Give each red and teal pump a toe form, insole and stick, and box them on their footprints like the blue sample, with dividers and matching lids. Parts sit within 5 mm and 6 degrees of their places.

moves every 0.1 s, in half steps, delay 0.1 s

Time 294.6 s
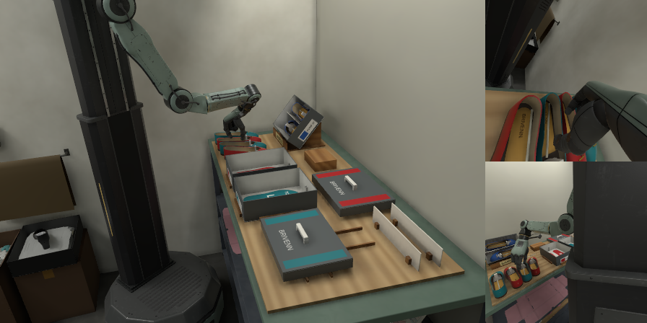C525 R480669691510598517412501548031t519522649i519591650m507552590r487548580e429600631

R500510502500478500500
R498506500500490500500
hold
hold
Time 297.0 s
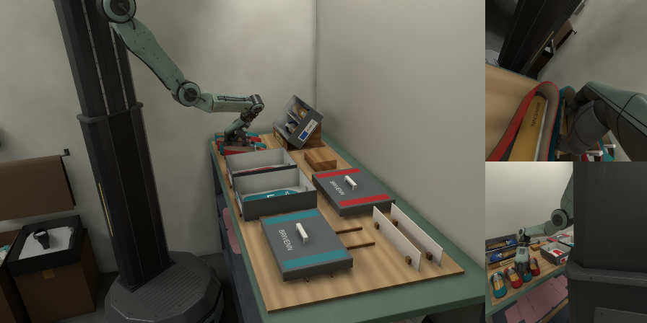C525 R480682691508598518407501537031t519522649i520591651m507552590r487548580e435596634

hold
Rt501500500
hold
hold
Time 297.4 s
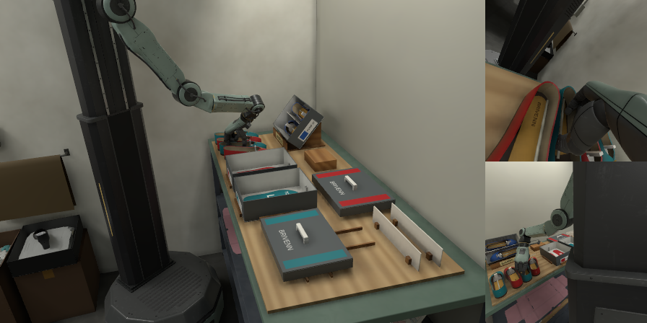C525 R480682690508598518407500536031t519521649i520590650m507552590r487548580e435596634

hold
R502500500500496500500
R502500500500494500500
R500500498500494500500
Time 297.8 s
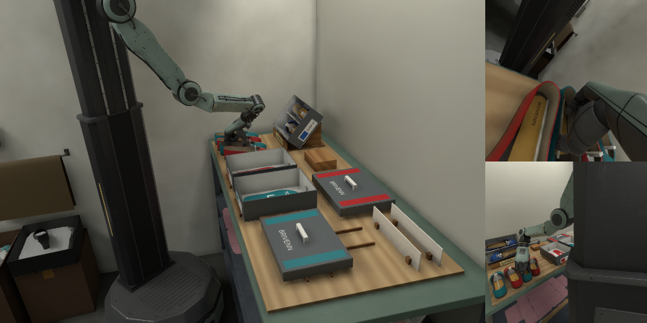C525 R480682690507598519406501534031t520521649i520590650m507552590r487548580e436595635

R500500498500494500500
R500500498500494500500t499500500
R500500498500494500500
R500500498500494500500
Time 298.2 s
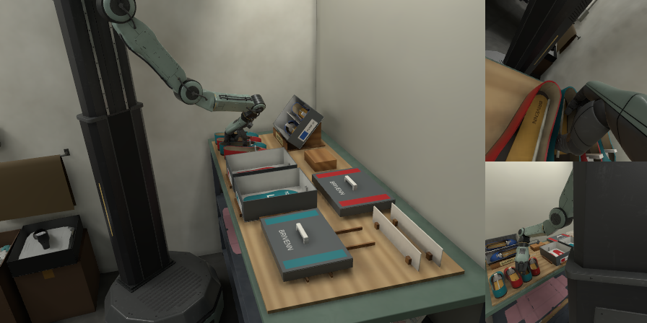C525 R480682690507598519405500530031t520521649i520590650m507552590r487548580e437594636

R502498498500494500500
R502498500500494500500
R500500500500494500500
R500500498500494500500
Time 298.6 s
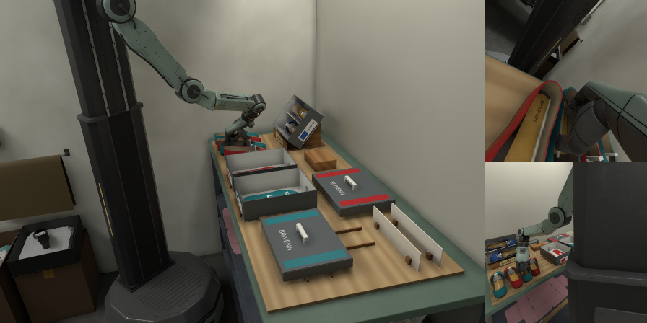C525 R480682690506598519403501526031t519521649i520590650m507552590r487548580e438593636

R500500498500494500500
R500500498500494500500
R500498500498498500500
R500494500498502500500
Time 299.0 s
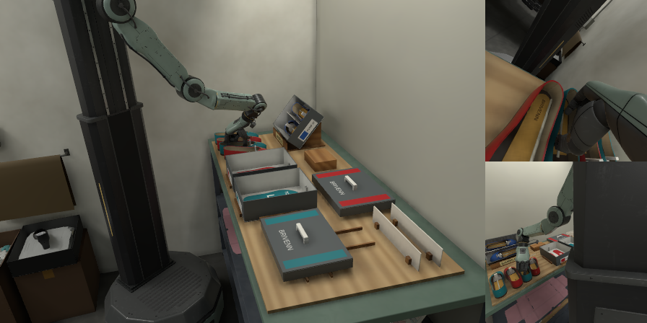C525 R480682689505598519402500522031t519521649i520590650m507552590r487548580e439592637

R500492500500504500500
R500492498
R500484498500502500500
R500474500
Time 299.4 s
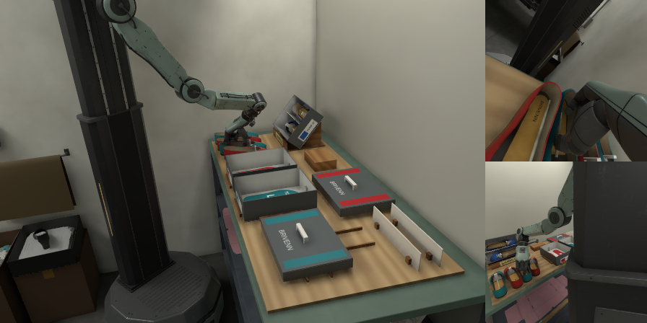C525 R480679689505598519403501524031t519521649i520590650m507552590r487548580e438594636

R498464500
R498460500
R500464500
R500470500
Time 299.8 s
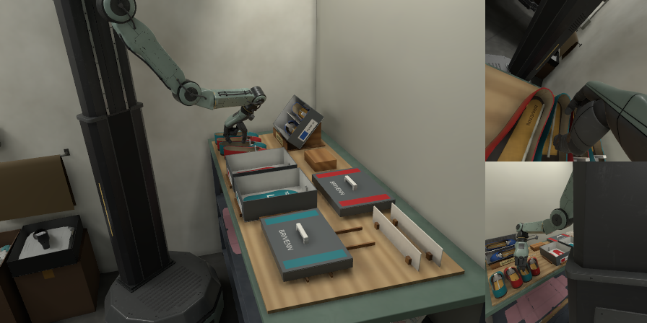C525 R480671689505598519403501524031t519521649i520590650m507552590r487548580e435596635

R500484500
R500496500
hold
hold
R500498498500510500500
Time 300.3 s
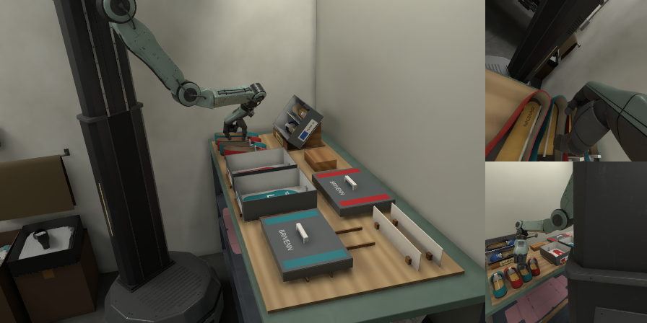C525 R480669689505598519403501524031t519521649i520590650m507552590r487548580e435596635

R502496498500520500500
R501496496498530502500
R503494493498540502500
R503496491498548500500
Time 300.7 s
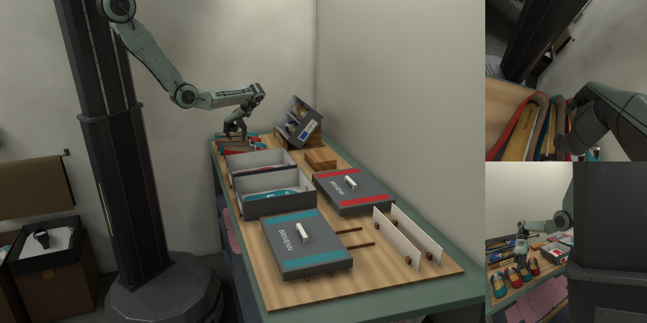C525 R480668689507598517407500537031t519521649i520590650m507552590r487548580e432598632

R503496491496556501500
R503496491496562503500
R503498491499566504500
R504502489499570504500
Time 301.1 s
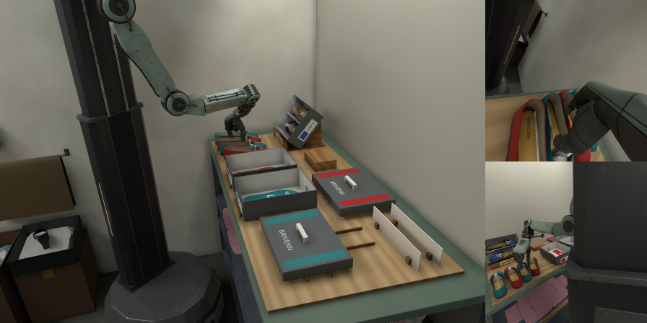C525 R481667687512599510430501572031t519521649i520590650m507552590r487548580e423603625

R506502489498574502500
R506502489498574502500
R504502489499574504500
R505502491501572504500
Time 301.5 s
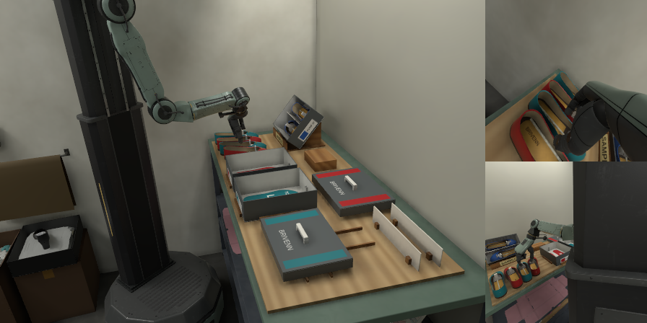C525 R483668684512599502479500598031t519521649i520590650m507552590r487548580e410608618

R507502491501570504500
R506502489500566502500
R506502489500564502500
R505502491502560502500
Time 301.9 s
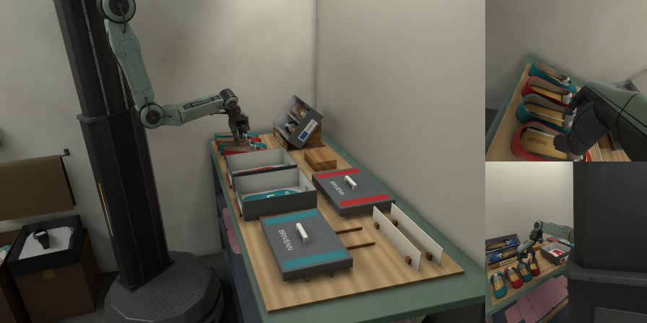C525 R484668682508600497531500595031t519521649i520590650m507552590r487548580e398610614

R505502491502556502500
R505502491500556502500
R505502491502554502500
R507502491502554502500
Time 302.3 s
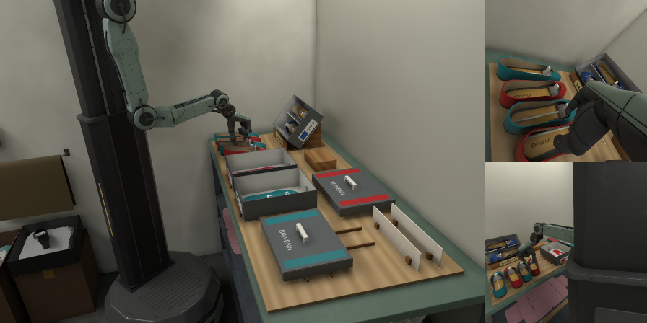C525 R485668679504600496569500572031t519521649i520590650m507552590r487548580e392610611

R504504489502554502500
R505506491502554502500
R505508491502554500500
R505512491502552500500
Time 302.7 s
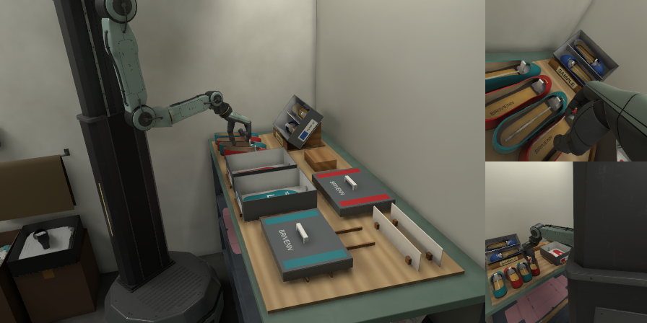C525 R486669677501600498592500538031t519521649i520590650m507552590r487548580e391610610

R503516491502548500500
R503516493502538500500
R503512495502526500500
R502506498502514502500
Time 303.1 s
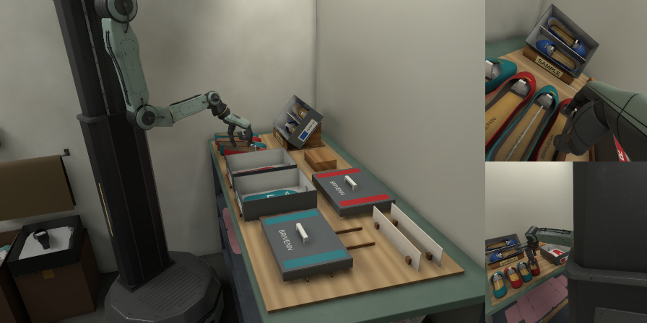C525 R487672675501600500600499501031t519521649i520590650m507552590r487548580e393610613

R500502500
hold
hold
R498508502499498504500
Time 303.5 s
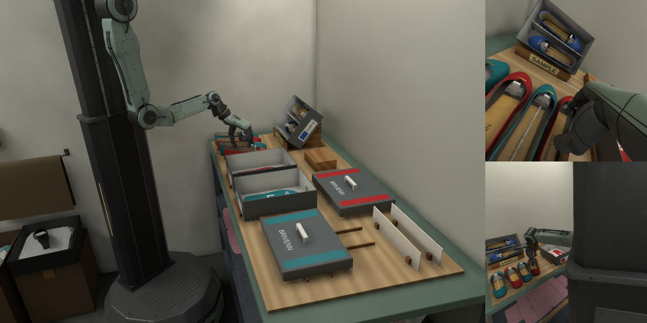C525 R487673675500600501600500498031t519521649i520590650m507552590r487548580e393610613

R499518504499494508500
R501532504
R502542502
R500536500
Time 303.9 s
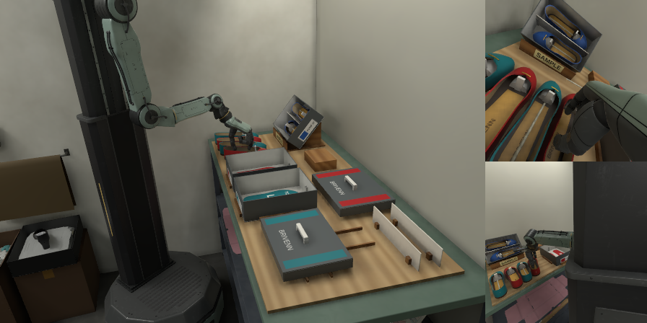C525 R487678676496600500600504500031t519521649i520590650m507552590r487548580e395610614

R500522498500500500500
hold
R498506498
hold
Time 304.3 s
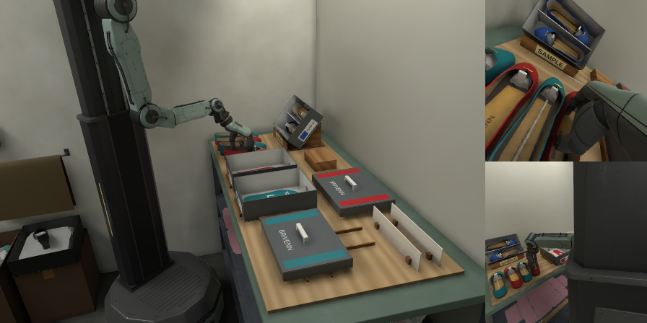C525 R487682676497600500600503500031t519521649i520590649m507552590r487548580e395610615

Ri499501501
hold
R498506498500500500500i499502501
R498506498500500498500
hold
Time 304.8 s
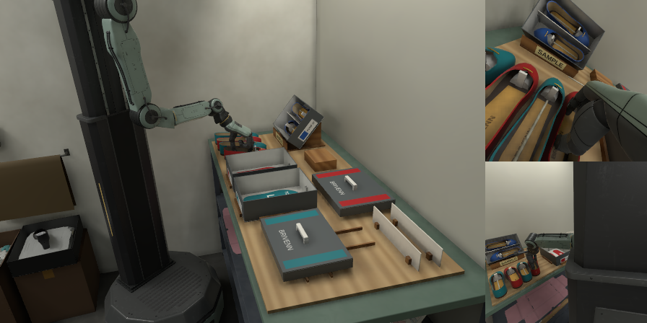C525 R487682676498600500600502500031t519521649i519590650m507552590r487548580e395610614

Ri500502500
hold
hold
R498506498498500500500
R498506498500500498500i500503500
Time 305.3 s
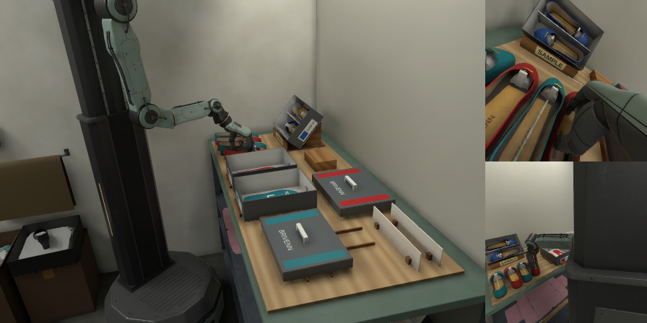C525 R487682676499600500600501500031t519521649i520590650m507552590r487548580e395610614

hold
hold
hold
hold
R499504496498502502500i499501501
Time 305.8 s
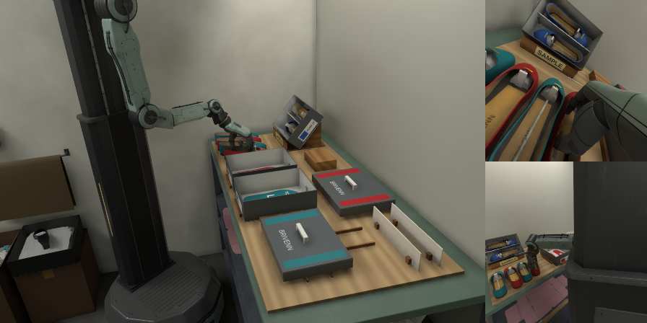C525 R487682676500600501600500500032t519521649i520592650m507552590r487548580e394610614

R497504494498504502500
R497506492498506500500
R497506490498506500500i499500500
R496506488500506502500i499499500
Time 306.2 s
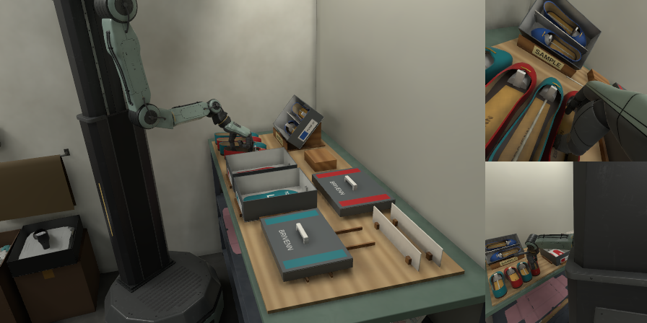C525 R487682675501600500600499497032t519521649i519593651m507552590r487548580e394610614

R496506488500506502500
R496506488498506502500i500498500
R497506490498506502500i500498499
R497506490
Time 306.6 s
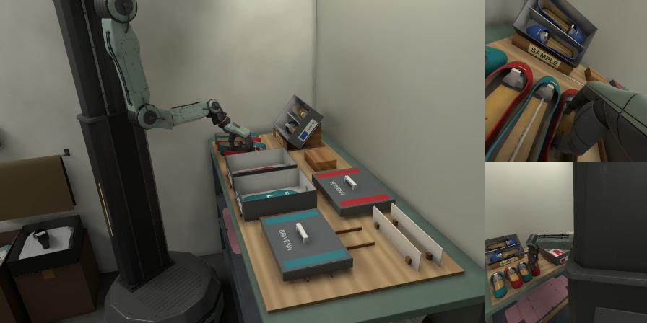C525 R487682673501600500600499493032t519521649i519592650m507552590r487548580e394610613

R495506491498504502500
R495504491498506502500i500499500
R497504490
R497504492500502502500
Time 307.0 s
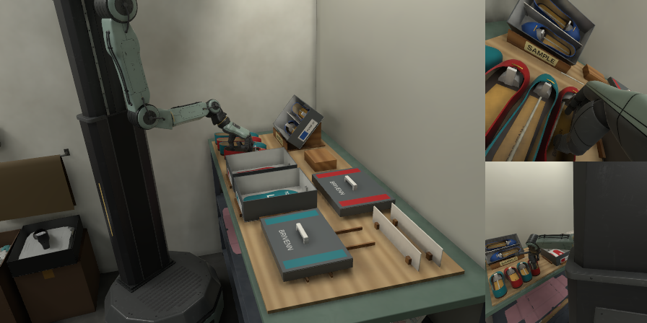C525 R486682672500600500599500490031t519521649i520590650m507552590r487548580e393610613

hold
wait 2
R498506500
R500504502
R498492502
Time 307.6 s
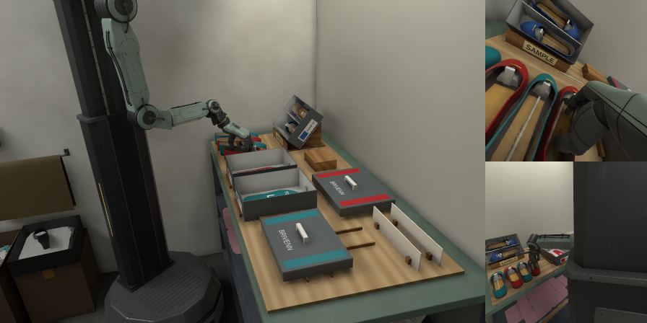C525 R486682672500600500599500489031t519521649i519590650m507552590r487548580e393610613

R498480502
R500466500
R500458500
R500462500
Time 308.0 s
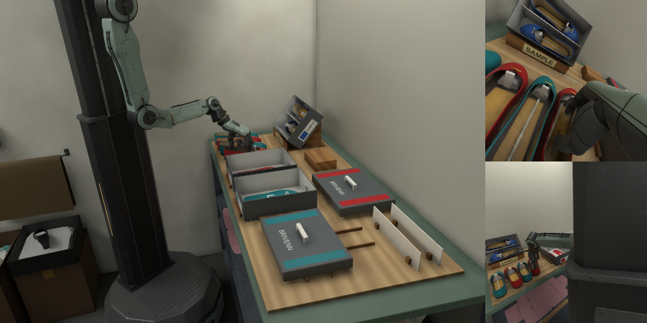C525 R486677672499600500599501489031t519521649i519590650m507552590r487548580e393610612

R500470500i500501500
R500484500i500501500
Ri500500501
R500500500i500499500
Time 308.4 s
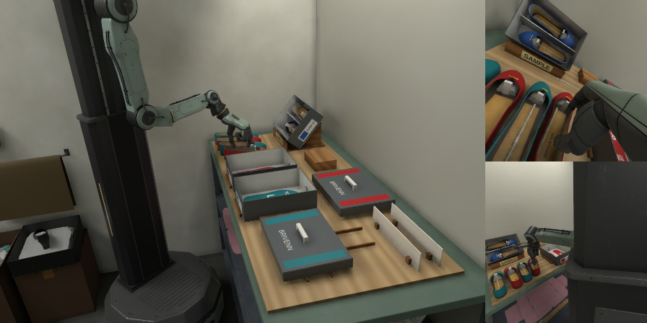C525 R486672672499600500599501489031t519521649i520591650m507552590r487548580e392610612

Ri500499500
hold
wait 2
R502500502
hold
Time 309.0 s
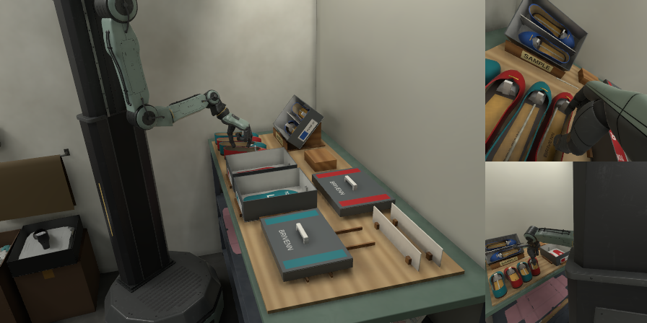C525 R486672672499600500599501489031t519521649i520591650m507552590r487548580e392610612

hold
hold
R500498502506500499500
R501496504516500498500
R501494508528500496500
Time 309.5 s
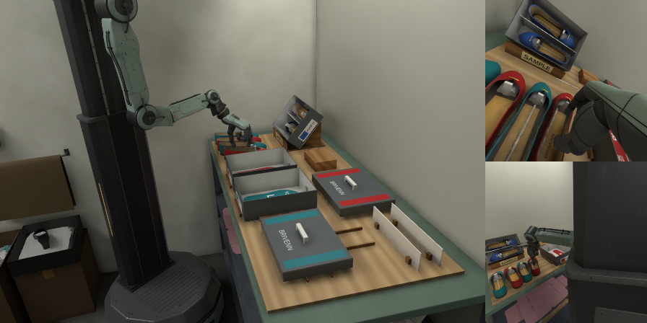C525 R486671673499600502599501489031t519521649i520591650m507552590r487548580e392610612

R504494512534498497500
R503500510530498497500
R503506508520498497500
R501506504510500498500
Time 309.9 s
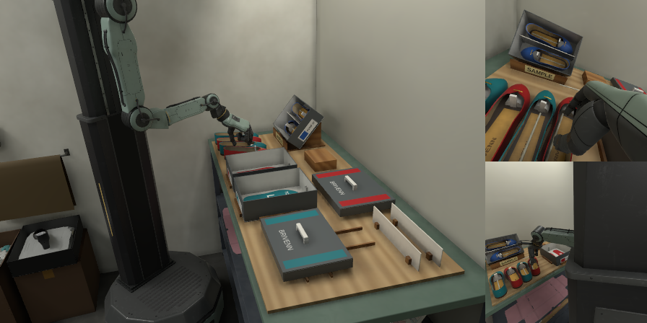C525 R487671676502597525600501491031t519521649i520591650m507552590r487548580e387610608

hold
hold
R500512500500498500500
R500526500500496500500
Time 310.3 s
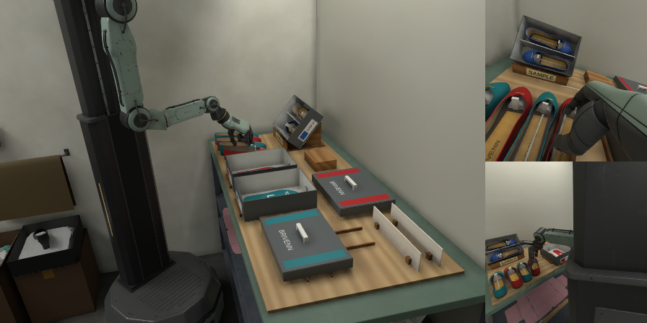C525 R487671676502596527600501491031t519521649i520591650m507552590r487548580e387610607

R500538500500496500500
R500540502
R500532502t501500500
R500520500
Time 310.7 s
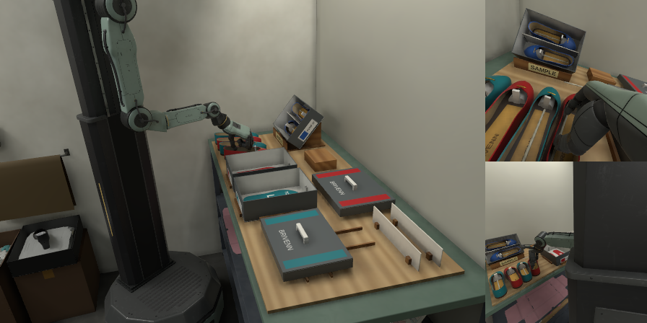C525 R487679676501596527600501493031t519521649i520591650m507552590r487548580e388610608

hold
hold
hold
R499504496
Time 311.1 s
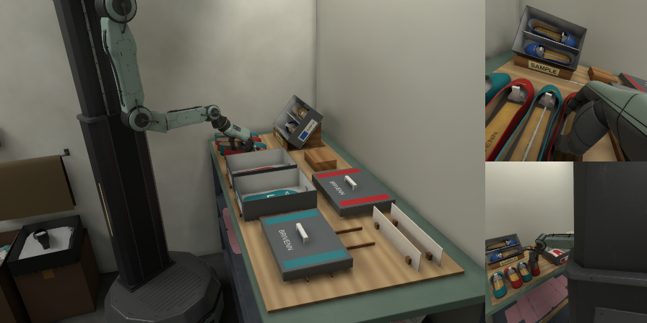C525 R487681677501596528600500493031t519521649i520591650m507552590r487548580e388610608

R498504490i499500500
R498504486
R498504486
R498504486
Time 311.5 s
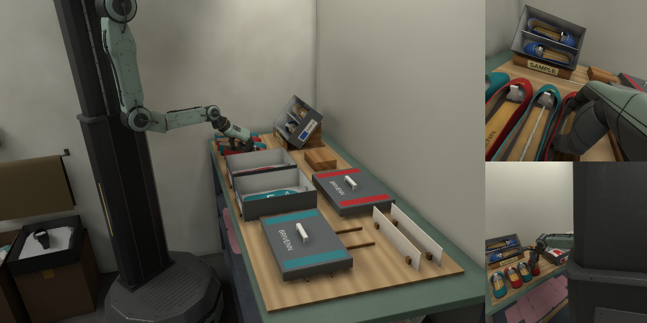C525 R487681675502596528600500493031t520521649i520591650m507552590r487548580e387610607

R496504486500500502500
R496504488t499501500
R498502488t499500500
R498492490
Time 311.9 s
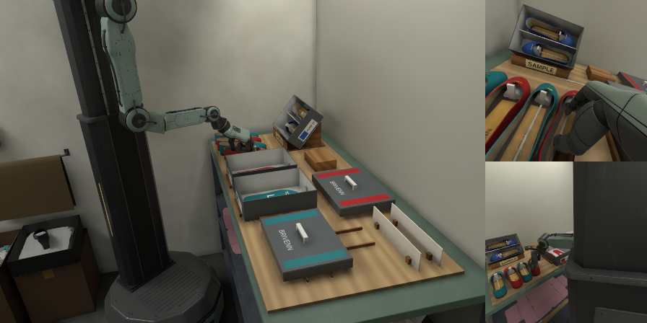C525 R487681673501596528600501493031t520522649i519591650m507552590r487548580e386610607

R497480496
R500464500
R500458500
R500462500
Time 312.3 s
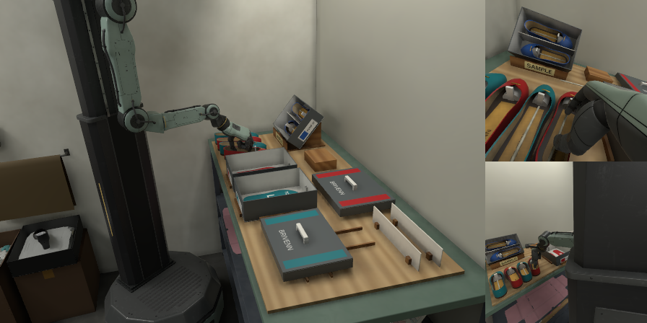C525 R487675672501596528600501493031t519522649i519591650m507552590r487548580e384610606

R500470500
R500484500
hold
hold
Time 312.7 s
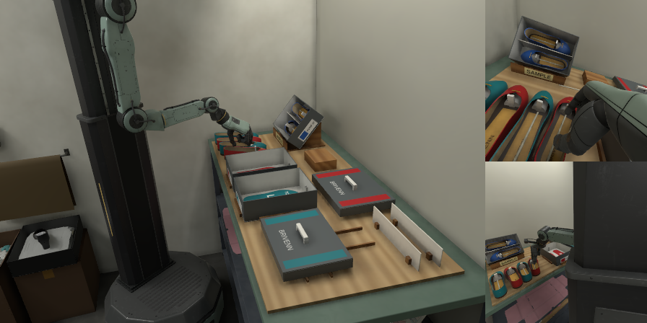C525 R487670672501596528600501493031t519522649i519591650m507552590r487548580e384610606

R500498500488502500500
R500498498476504502500
R502498498462506502500
R503502495454508503500
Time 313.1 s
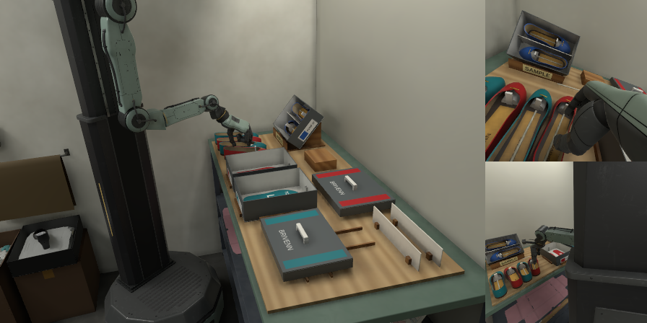C525 R486670671501599516600501491031t519522649i519591650m507552590r487548580e388610608

R504508497460508504500
R502512498470506503500
R500508498482502501500
R498502500494500501500
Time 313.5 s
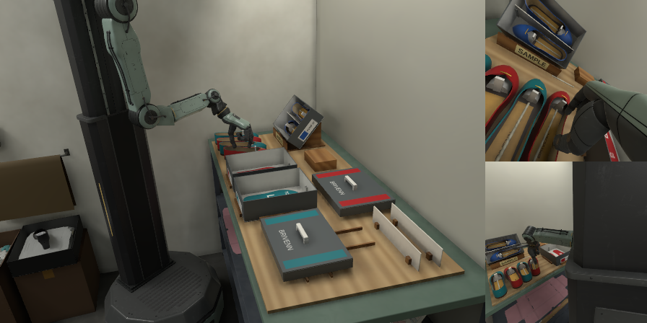C525 R487672669499600491599499486031t519522649i519591650m507552590r487548580e395610614

hold
R500500500
R500502500
R500512500500496502500
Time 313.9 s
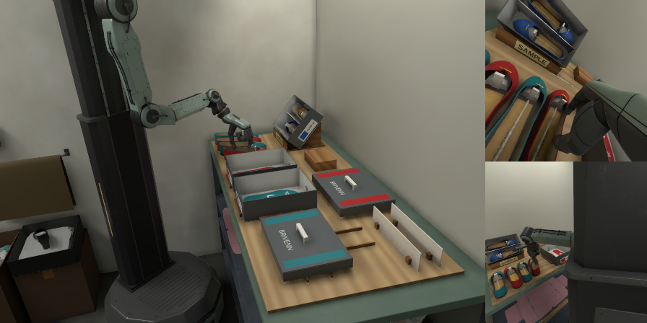C525 R487672669499599488599499486031t519522649i519591650m507552590r487548580e395610615

R500526500502494502500
R500538498
R498542498500498500500
R500534500
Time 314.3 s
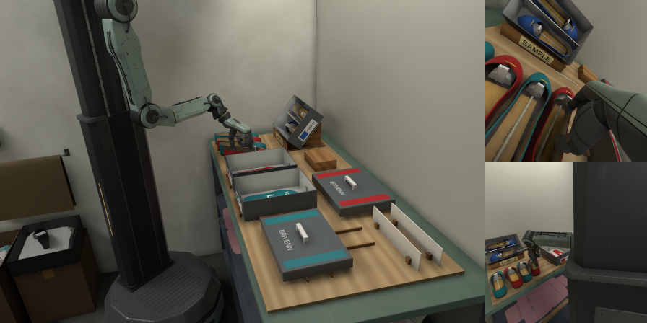C525 R487678669498599489599501489031t519522649i519591650m507552590r487548580e395610615

R500522500
R500510500
hold
hold
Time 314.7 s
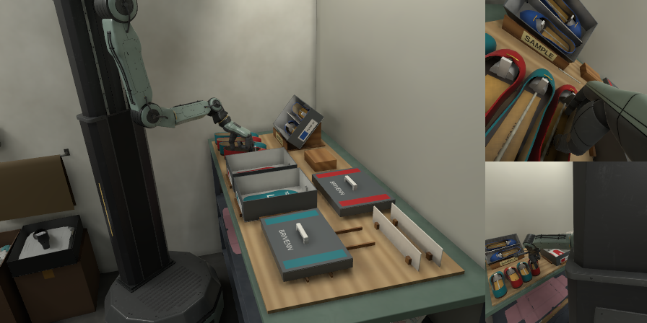C525 R487682669499599488599500489031t519522649i519591650m507552590r487548580e396610616

R498504498500500500500
R498504500500500498500i501500500
hold
Rt501500500
